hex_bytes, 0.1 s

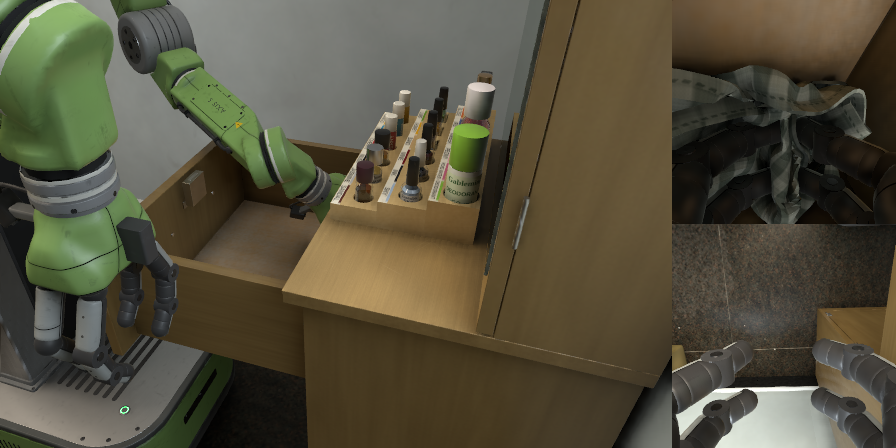R -183 352 323, 0 100 0, 30 0 95, 37, tips 19 -27 147, 18 27 147, -18 26 147, -18 -27 146. L 79 540 749, 69 69 23, 13 -43 89, 1, tips 19 12 145, 18 -6 143, -18 -8 143, -18 12 144. Base. Camera 564, 1 57 82, 100 -1 0

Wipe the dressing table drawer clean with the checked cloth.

8027FC801800800800B3E80080080080080080080080080080080080081E8C485B79E7F881AFFF800800800800800800800800800800800800800800800
